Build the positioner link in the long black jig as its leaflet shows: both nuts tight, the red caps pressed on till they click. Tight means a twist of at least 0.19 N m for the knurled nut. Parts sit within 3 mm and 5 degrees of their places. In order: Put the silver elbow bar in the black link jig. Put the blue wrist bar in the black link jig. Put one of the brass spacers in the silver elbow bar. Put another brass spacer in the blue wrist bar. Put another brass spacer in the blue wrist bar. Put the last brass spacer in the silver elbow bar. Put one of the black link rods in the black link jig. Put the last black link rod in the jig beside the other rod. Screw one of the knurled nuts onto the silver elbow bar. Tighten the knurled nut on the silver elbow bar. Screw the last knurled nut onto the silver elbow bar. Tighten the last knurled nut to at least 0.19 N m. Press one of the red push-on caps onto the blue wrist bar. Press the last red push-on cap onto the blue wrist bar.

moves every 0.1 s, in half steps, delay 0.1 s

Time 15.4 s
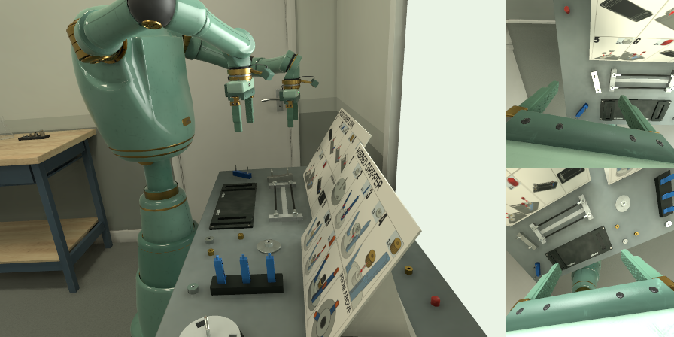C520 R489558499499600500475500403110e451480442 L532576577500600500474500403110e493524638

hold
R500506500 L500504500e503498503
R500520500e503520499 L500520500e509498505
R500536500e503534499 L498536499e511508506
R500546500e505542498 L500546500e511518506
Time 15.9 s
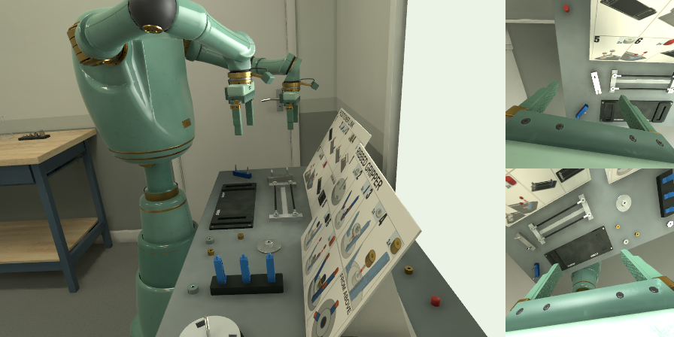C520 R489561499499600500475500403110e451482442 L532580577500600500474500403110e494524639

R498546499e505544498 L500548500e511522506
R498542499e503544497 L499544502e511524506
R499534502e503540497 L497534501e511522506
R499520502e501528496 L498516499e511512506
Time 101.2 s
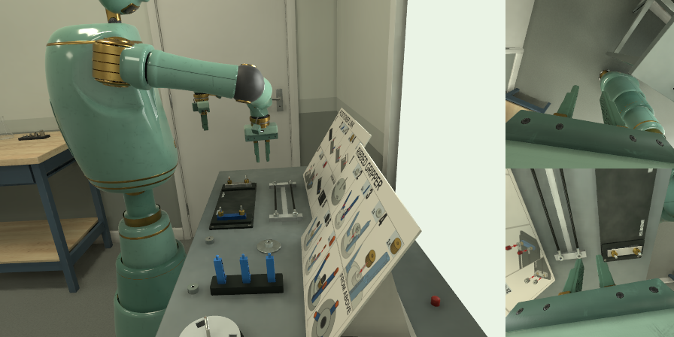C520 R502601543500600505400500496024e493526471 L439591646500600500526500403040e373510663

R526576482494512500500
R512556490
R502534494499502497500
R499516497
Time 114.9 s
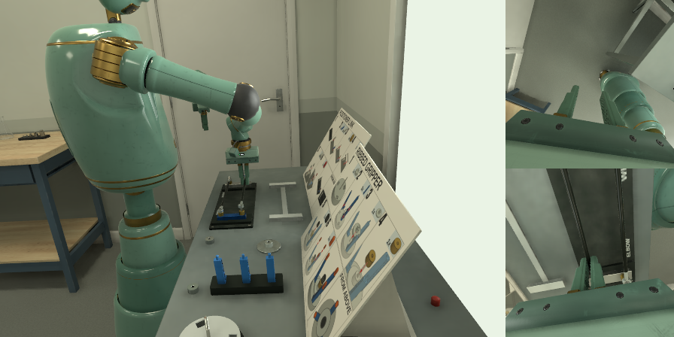C520 R483618539500600500400500504006e490536472 L439591646500600500526500403040e373510663

R500510500
R500512500
R500510500
R498506499
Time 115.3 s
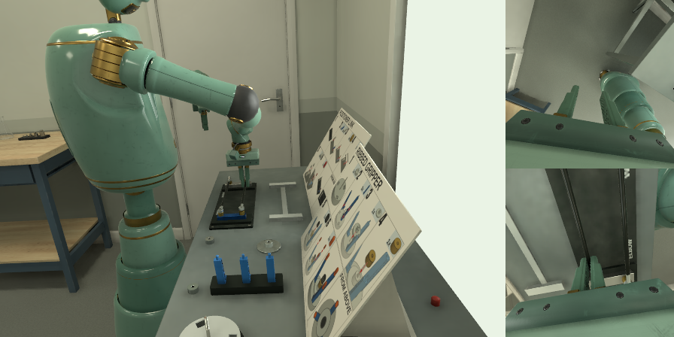C520 R484621539500600500400500504006e489538472 L439591646500600500526500403040e373510663

hold
hold
hold
R500500500500500500518
hold
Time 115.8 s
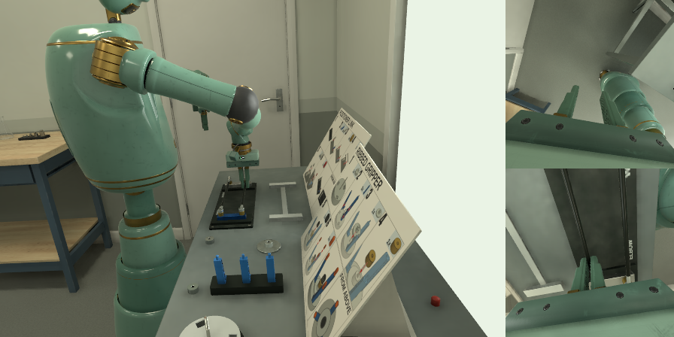C520 R483621539500600500400500504006e489538472 L439591646500600500526500403040e373510663

hold
hold
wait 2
R500486500
R499472497500498500500
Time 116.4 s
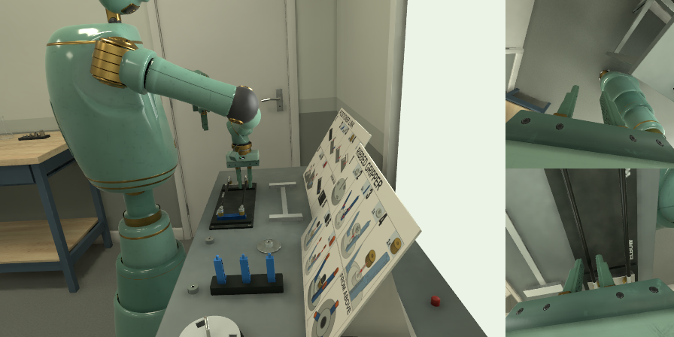C520 R483621539500600500400500504024e489538472 L439591646500600500526500403040e373510663

R497454486500492500500
R497442469500486500518
R500444442500474500500
R509454420500464500500
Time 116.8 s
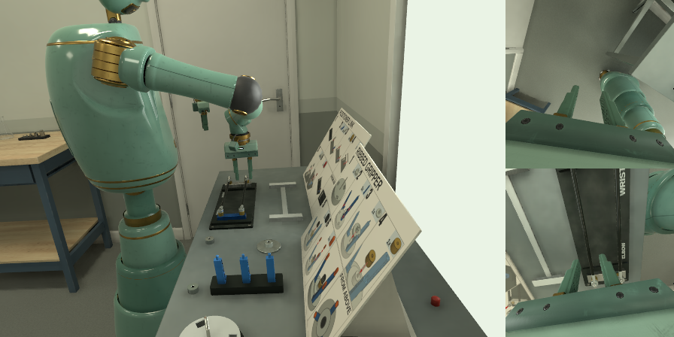C520 R483611534500600500400500496042e492532468 L439591646500600500526500403040e373510663

R522472401499458502500
R533488389497454501500
R537496384498452499500
R532498386498454499500
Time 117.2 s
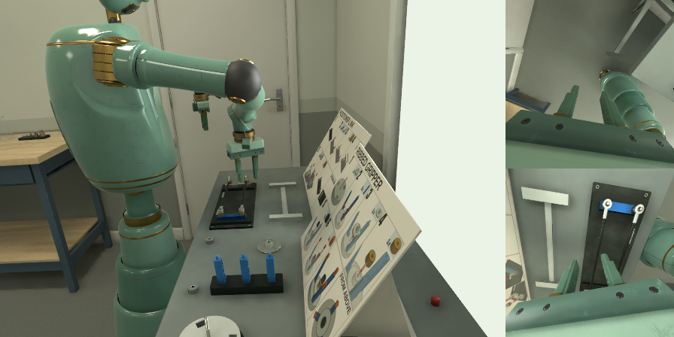C520 R488605512500600500407501464042e491522448 L439591646500600500526500403040e373510663

R505500395497454501500
R476500405497454501500
R444500415498454499500
R417500424498454499500
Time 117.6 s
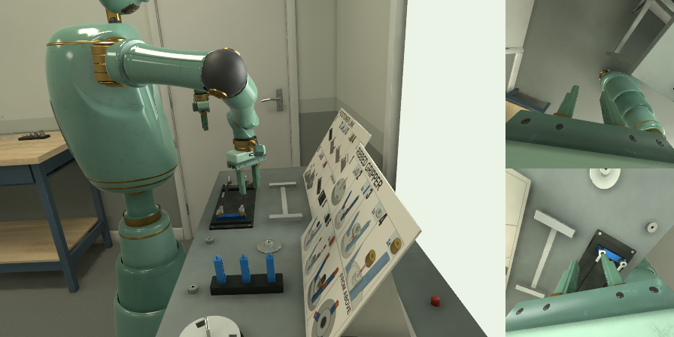C520 R487605490500600500426501433042e484515429 L439591646500600500526500403040e373510663

R403504427497454501500e447502431
R404508430499454502500e431518427
R419524431499456502500e422526428
R435540433497460501500e427530445
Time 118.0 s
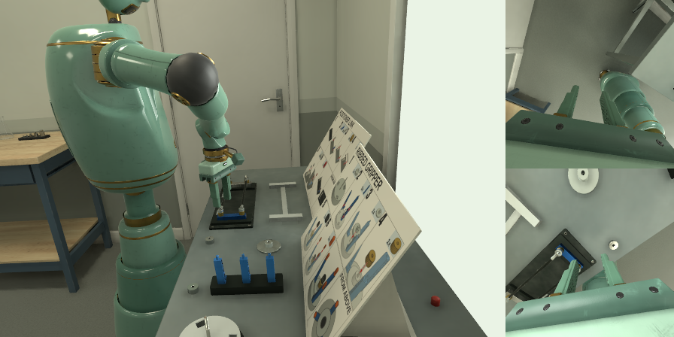C520 R467607475500600501454501411042e471516413 L439591646500600500526500403040e373510663

R458554446497468501500e452526469
R479558464498478499500e480522490
R492546482498488499500
R496530494
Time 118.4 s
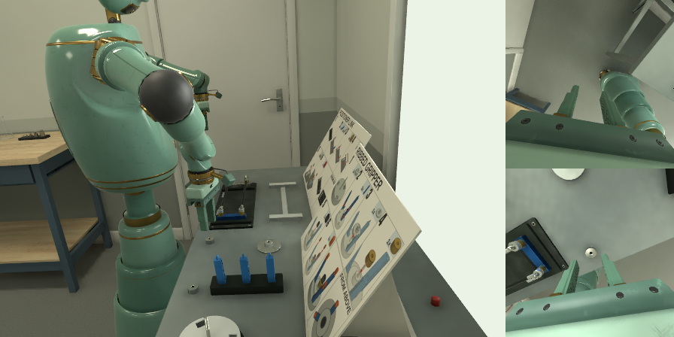C520 R459618465500600500474500403042e460521405 L439591646500600500526500403040e373510663

R499514497
hold
hold
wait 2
R499508502
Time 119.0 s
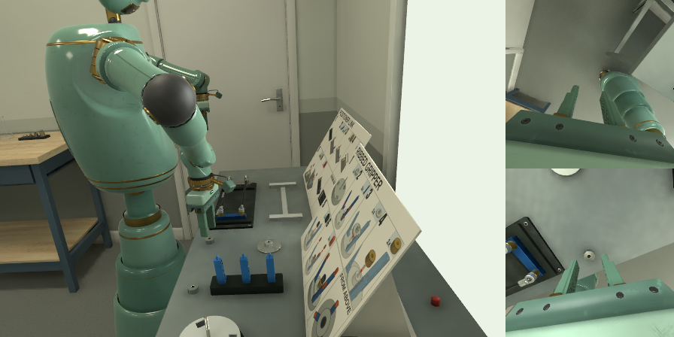C520 R459621464500600500474500403042e461523406 L439591646500600500526500403040e373510663

R499518502
R500528500
R500532500
R500526500
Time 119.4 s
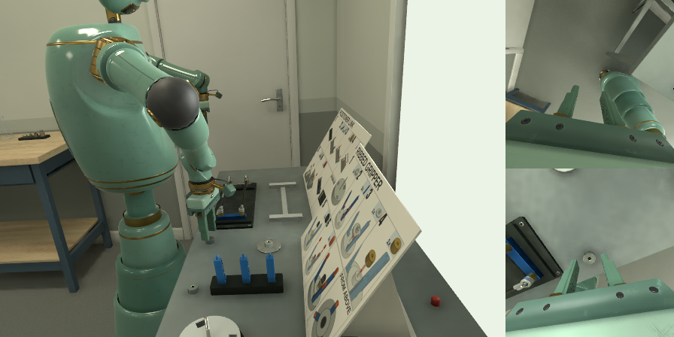C520 R459625464500600500474500403042e462525407 L439591646500600500526500403040e373510663

R499518502
hold
hold
hold
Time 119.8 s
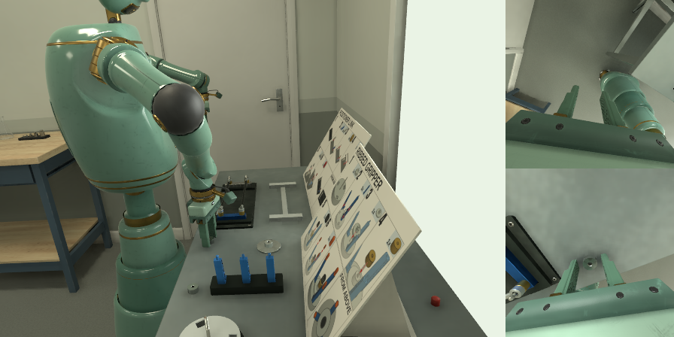C520 R459629465500600500474500403042e464528409 L439591646500600500526500403040e373510663

R501500498500500500460
R501500498500500500460
R500500500500500500463
hold
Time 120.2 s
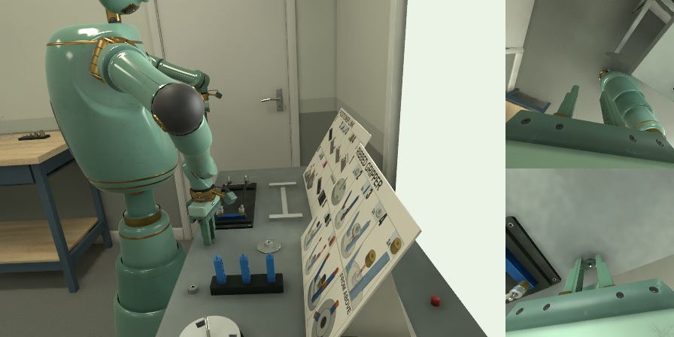C520 R459629465500600500474500403022e463528409 L439591646500600500526500403040e373510663

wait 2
R500486500
R499468502e483488483
R501444509500494500500
R504422518500488500500
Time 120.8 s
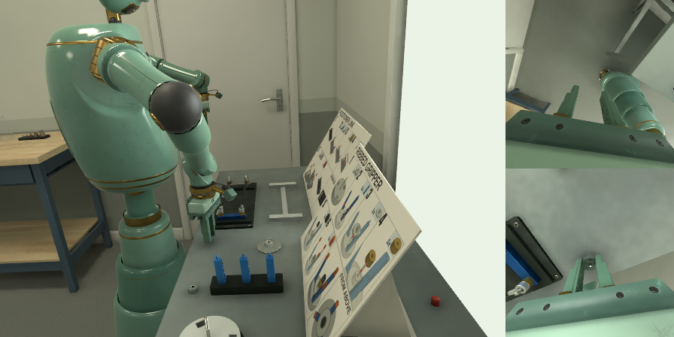C520 R459626465500600500474500403022e462526408 L439591646500600500526500403040e373510663

R512414543500480500500
R518418566500472500500
R525440593499464502500
R531466612499462502500e603502603
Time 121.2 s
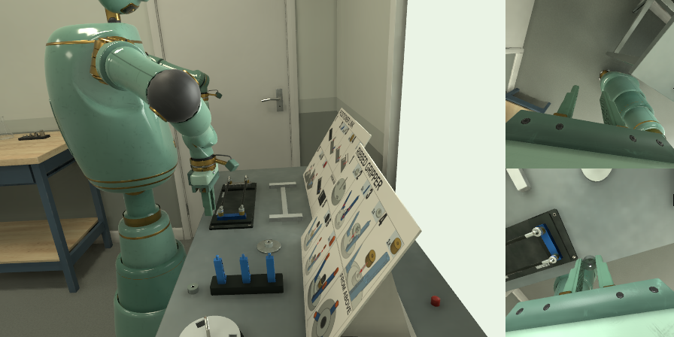C520 R461608473501600500489500401022e465521408 L439591646500600500526500403040e373510663

R534484626500460500500e604502627
R536494633502460501500
R533496634502462501500
R534496632503462499500
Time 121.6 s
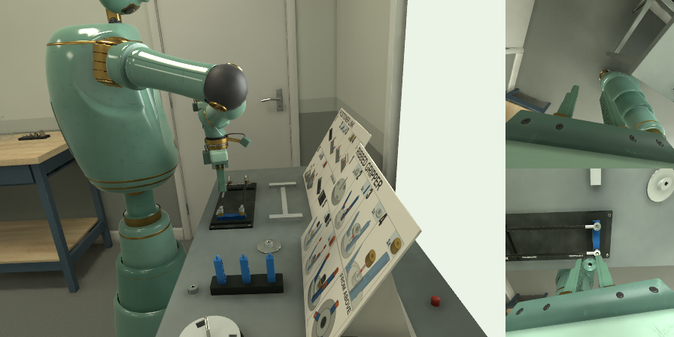C520 R469604499500600499519499402022e486522434 L439591646500600500526500403040e373510663

R536498633503460499500
R536500633502460501500
R536502631502462501500
R534504626503464499500
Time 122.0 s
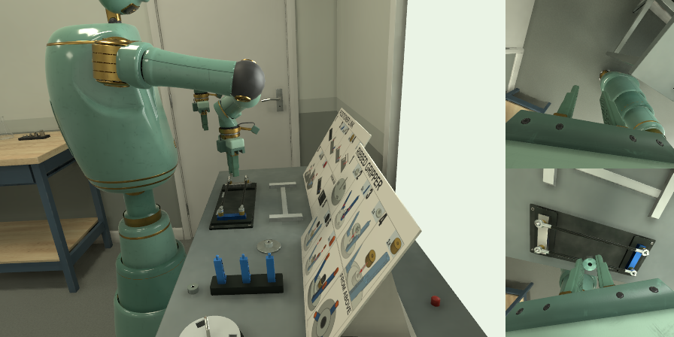C520 R477604528499600499547500412022e494522464 L439591646500600500526500403040e373510663

R528514607503468499500
R523522581503476499500
R516524549503486499500
R509520522501492498500
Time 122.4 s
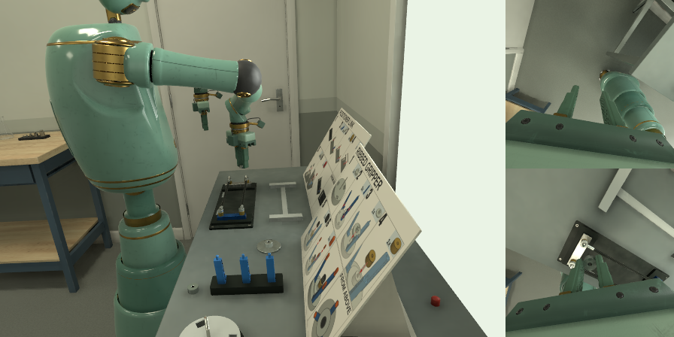C520 R483607552499600499567500426022e492524486 L439591646500600500526500403040e373510663

R504514506
hold
hold
hold
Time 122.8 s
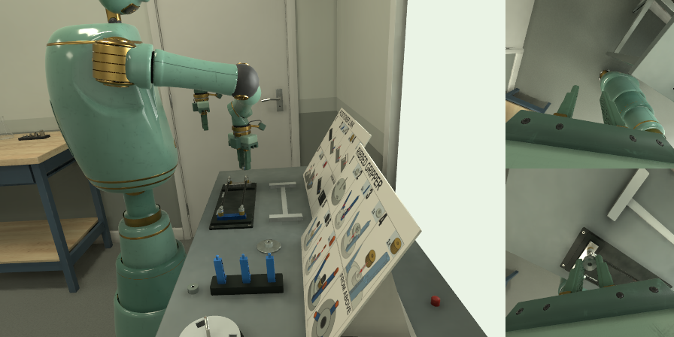C520 R484610555500600500569500428022e491525489 L439591646500600500526500403040e373510663

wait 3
R500502500
R501506498e498512495
R501510498
R501510498
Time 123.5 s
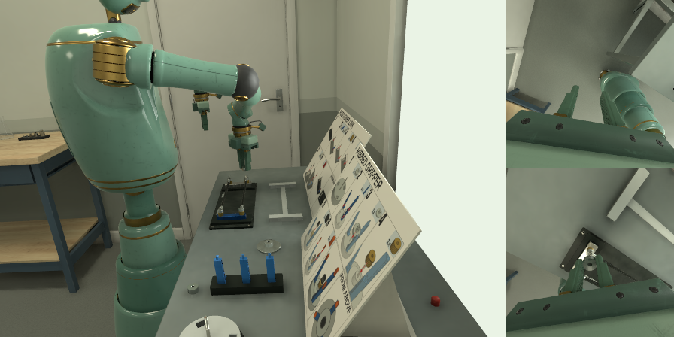C520 R484611555500600500569500428022e490527489 L439591646500600500526500403040e373510663

R500510500
R500510500
R500510500
R500510500
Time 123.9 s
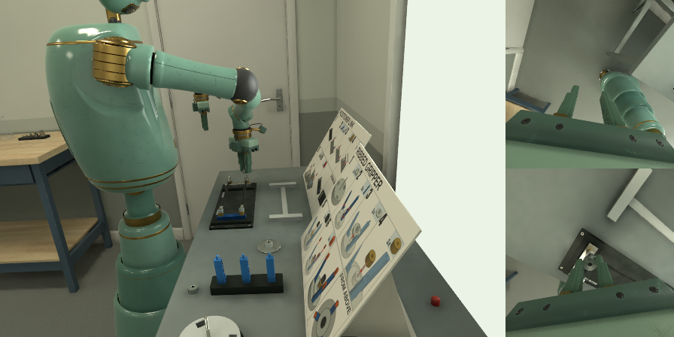C520 R484613555500600500569500428022e490528489 L439591646500600500526500403040e373510663

R499512497
R499512497
R498510499
R500510500
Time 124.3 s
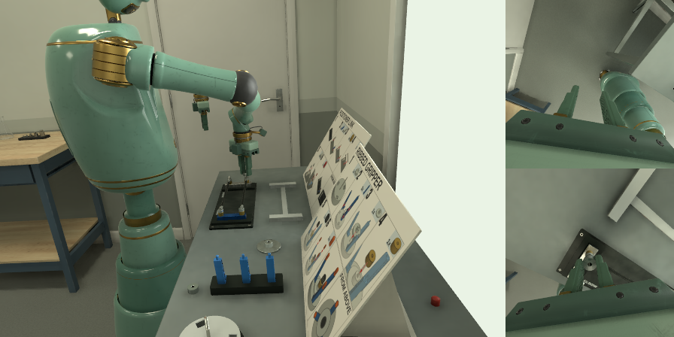C520 R484616555500600500569500428022e489530489 L439591646500600500526500403040e373510663

R500510500
hold
R499502497
hold
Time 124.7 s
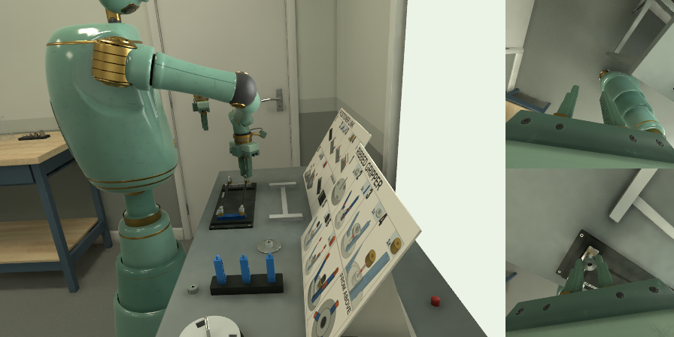C520 R484617555500600500569500428022e489531490 L439591646500600500526500403040e373510663

hold
R499502497500546500500
R498502499500590500500
R498502499500604500500
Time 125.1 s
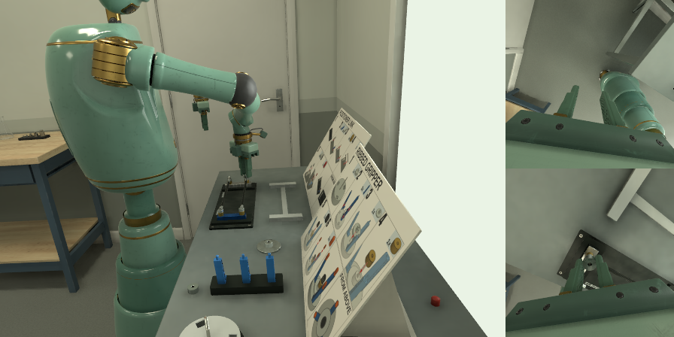C520 R484617555500600500559500419022e489532489 L439591646500600500526500403040e373510663

R498502499500606500500e492530488
R498502499502608501500
R498502499503608499500
R498502499500606500500
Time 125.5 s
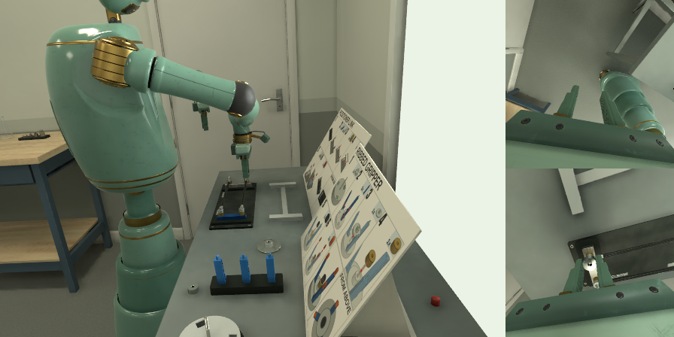C520 R484617555500600500483500401022e487537487 L439591646500600500526500403040e373510663

R498504499500606500500e486534491
R498504499500608500500
R498504499503608499500e491518495
R497504501501606498500e496506499
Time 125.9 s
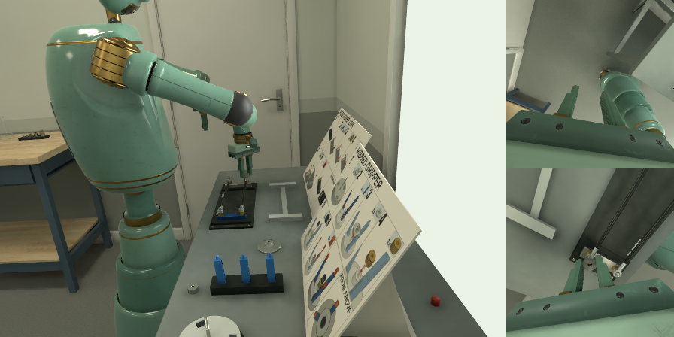C520 R484617555500600500417500444022e485543485 L439591646500600500526500403040e373510663

R499504502500606500500e496506500
R499504502500608500500e496506499
R500504500501608498500e500500500
R500504500501606498500e500498500
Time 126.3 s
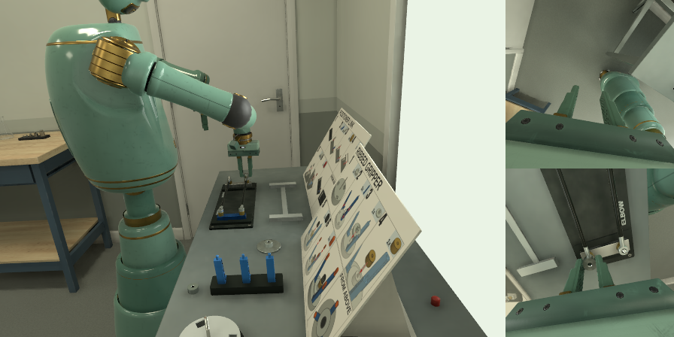C520 R484617555500600500402500521022e484544485 L439591646500600500526500403040e373510663

R502504501500606500500
R502504501500608500500e498506499
R503504499501608498500e503498499
R503504499501606498500e501500498
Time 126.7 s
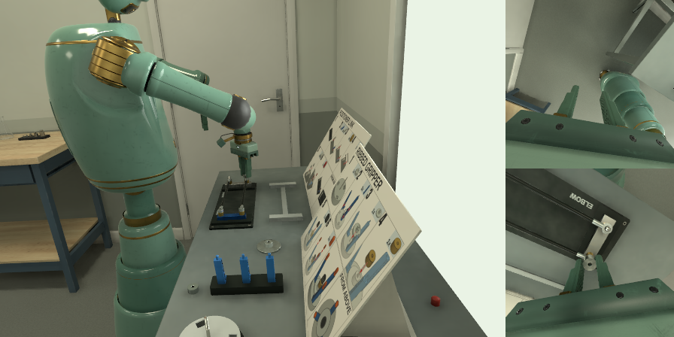C520 R484617556500600500448500585022e484544485 L439591646500600500526500403040e373510663

R503504499501606498500e498502499
R503504499501608498500e500500500
R503504497500608500500
R503504497500606500500e499506497
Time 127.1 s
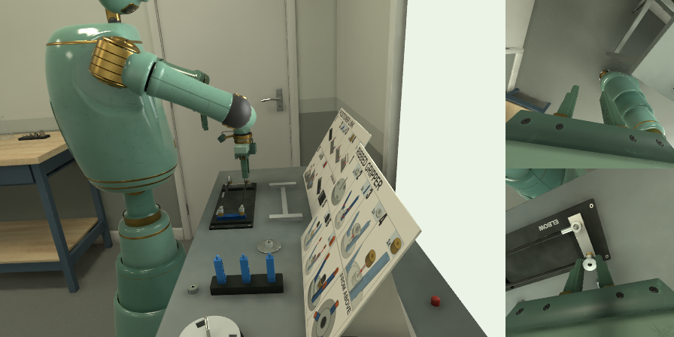C520 R484617556500600500526500597022e484544485 L439591646500600500526500403040e373510663

R501504496500606500500e502496501
R501504496500608500500e502496501
R501504496498600499500
R501504496498562499500
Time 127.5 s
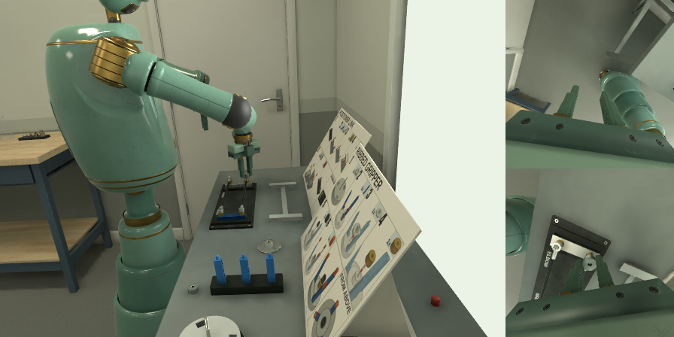C520 R484617556500600501588500548022e484544485 L439591646500600500526500403040e373510663

hold
R501504496500506500500
hold
hold
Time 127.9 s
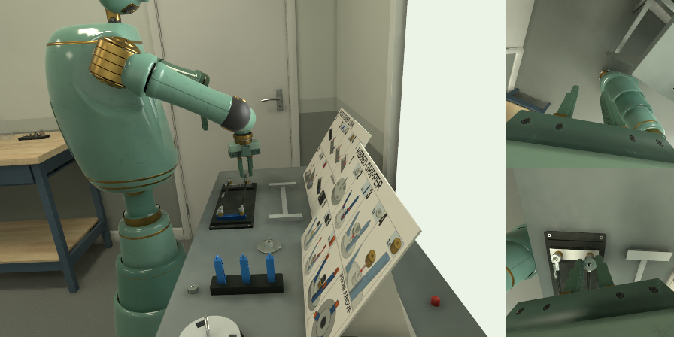C520 R484617556500600501597500523022e483546484 L439591646500600500526500403040e373510663

R500500500500500500500
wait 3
R501502498500456500514
R501502498500410500512
R501502498500396500500
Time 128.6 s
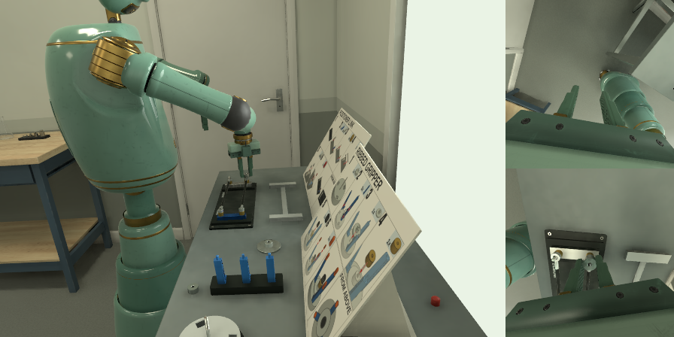C520 R484617555500600500594500535027e484545485 L439591646500600500526500403040e373510663

R500498500500396500500
R499498502501396498500
R499498502500396500500
R497498501500396500500
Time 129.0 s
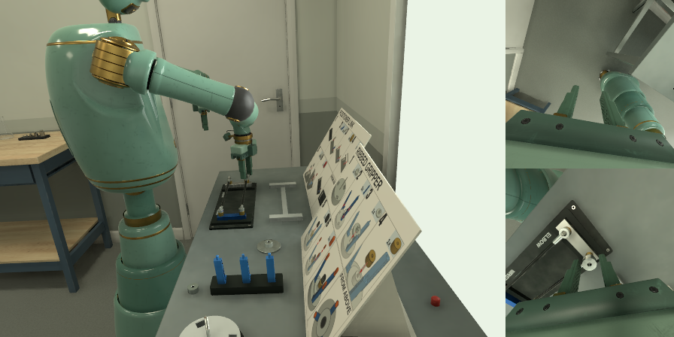C520 R484618555500600500540500592034e487539487 L439591646500600500526500403040e373510663

R499498502500396500500
R499496502500396500500
R500496500500396500500
R498498499500396500500
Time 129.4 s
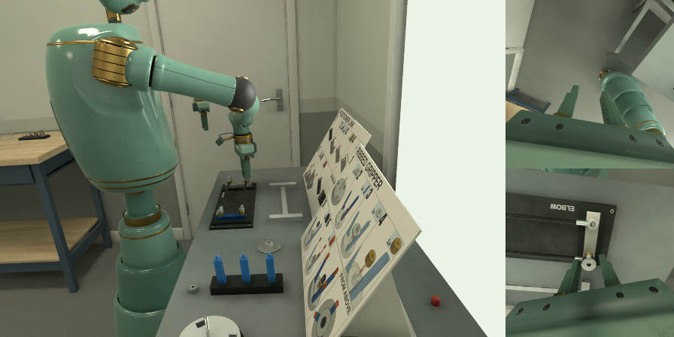C520 R484617556500600500462500593034e488533489 L439591646500600500526500403040e373510663

R500500500500396500500
R500498500500396500500
R500498500500396500500
R500498500500396500500
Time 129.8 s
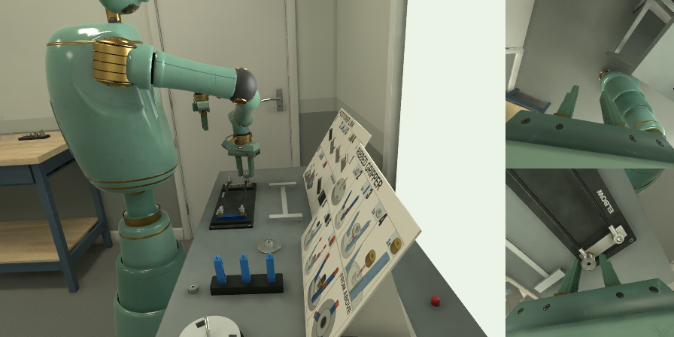C520 R484617556500600500407500537034e489528492 L439591646500600500526500403040e373510663

R500500500500396500500
R498500499500396500500
R500498500500396500500
R500498500498396499500
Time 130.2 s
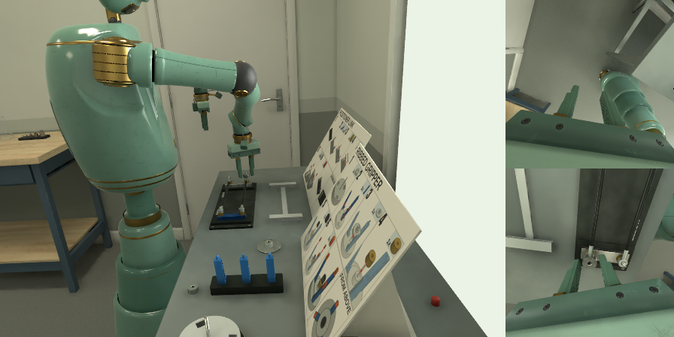C520 R484617556500600500409500460034e490523494 L439591646500600500526500403040e373510663

R500498500498396499500
R500498500500396500500
R498500499500396500500
R497500501500396500500
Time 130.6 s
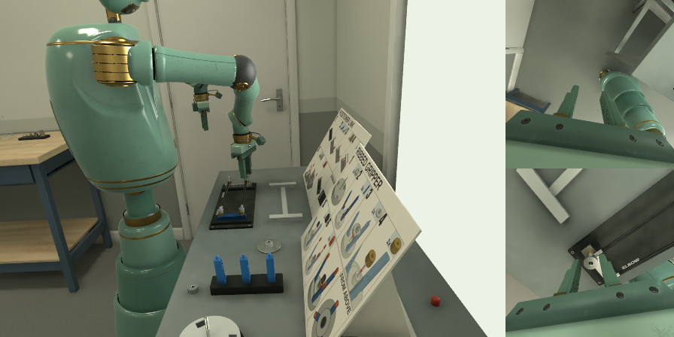C520 R484617555500600500465500406034e489520497 L439591646500600500526500403040e373510663

R500500500500394500500
R500498500498396499500
R500498500498410499466
R500498500500486500500
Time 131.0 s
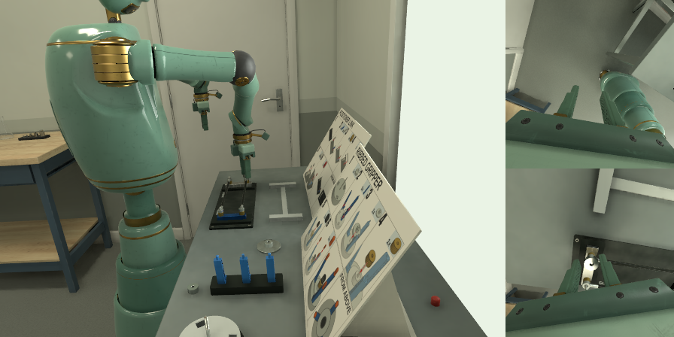C520 R484617556500600500543500410034e489517499 L439591646500600500526500403040e373510663

R498500499500568500500
R498500499500604500500
R498500499502608501500
R499500502502608501500
